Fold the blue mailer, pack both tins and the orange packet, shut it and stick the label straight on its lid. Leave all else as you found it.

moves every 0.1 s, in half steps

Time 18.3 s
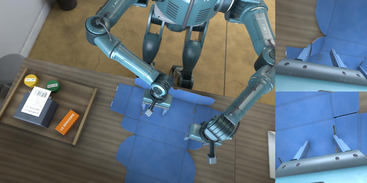C569 R523707307496599485403500526079e467642361 L561696272492599493404494529062e616640330

L494504493499500498500
L495502495499500498484
L495502495498500499500
L494506493498500499484
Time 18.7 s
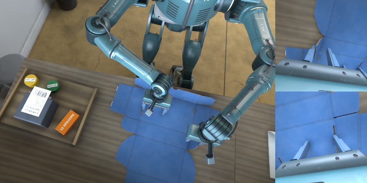C569 R523707307496599484403500526079e467642361 L561696271493599492404496528038e615640330

L494508491499500498500
L494510491499500496483
L494506493
L496502493499500498484
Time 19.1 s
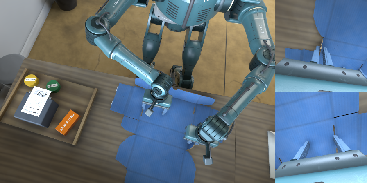C569 R523707307496599485403500526079e467642361 L559697270495599491404498528012e612640330

L496502493499500498500
L496502495497500497500
hold
hold
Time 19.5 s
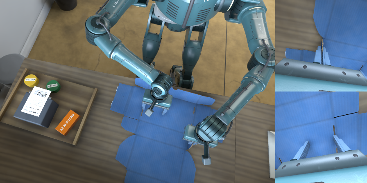C569 R523707307496599485403500526079e467642361 L559697270497600490404500528002e610640330

hold
L501490502494500502500
L505476509490500503500
L508472523490500503500e551468505
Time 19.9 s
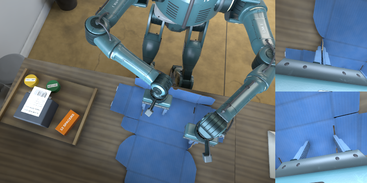C569 R523707307496599485403501526079e467642362 L559696270497599487404500528002e615638330

L509476535494502502500e550468507
L508484544497502503500
L507490548497504503500
L505498548495504504500
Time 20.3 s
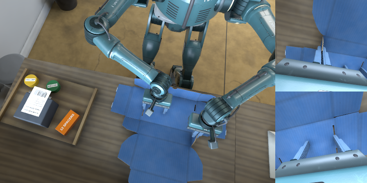C569 R524707307499599485403502523079e466642362 L563693277495597476403501526003e627633332

L505506548493506504500
L505514548493506504500
L504518546495506504500
L501528543497508503500
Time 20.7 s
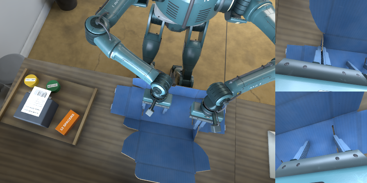C569 R523707308497599486403500523079e467642362 L565694284491593465403500525004e637632335

L501540543501508502500e520506505
L502552539504506499500e511510501
L501560533e503520497
L499554521e499518496
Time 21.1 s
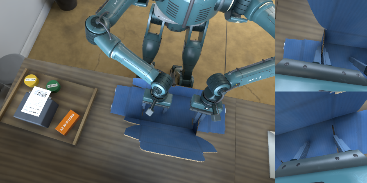C569 R523707308497599485403500523079e467642362 L566697291490591460403500525004e641632336

hold
hold
hold
L496536507510500497507
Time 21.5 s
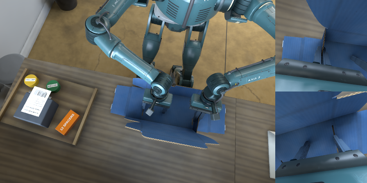C569 R523707308497599485403500523079e467642362 L567699292489591461403500526003e642632336

L498538517510494497500
L499530521510492497500
L499524521510492497500
L499526519510494497500
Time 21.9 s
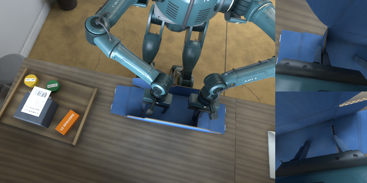C569 R523707308497599486403500523079e467642362 L567703295493593464402500519003e641634335

L499530513
L500534508
L499534504
L499530502
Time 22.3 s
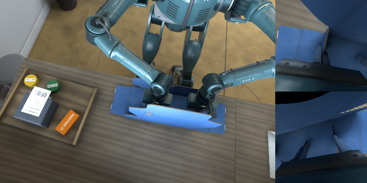C569 R523707308497599486403500523079e467642362 L567705297493593464402500518003e640635335

hold
hold
R495492495502504501489
R493454496500504500478
R488434503495500491500
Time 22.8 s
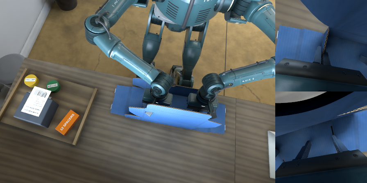C569 R523703307496599486403500524066e467640362 L567705297493593464402500518003e640635335

R480442512493496483480
R471460516492492477500
R466470520490490472487
R464476520490490470500e426512564
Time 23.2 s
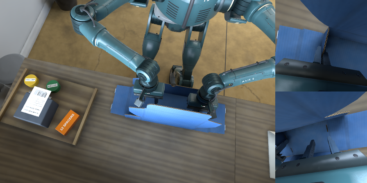C569 R517692311514597480403518518038e453639372 L567705297493593464402500518003e640635335

R461478517490490472486e436514563
R455482510492490471500e443524563
R447488504492490469485e447526566
R437496496490492470500
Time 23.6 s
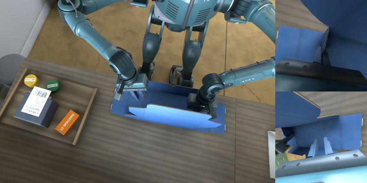C569 R508688314534591475408537510019e439643387 L567705297493593464402500518003e640635335

R429500490490492470485
R426502487492492469500
R430504478493494473500
R449512450494496485500
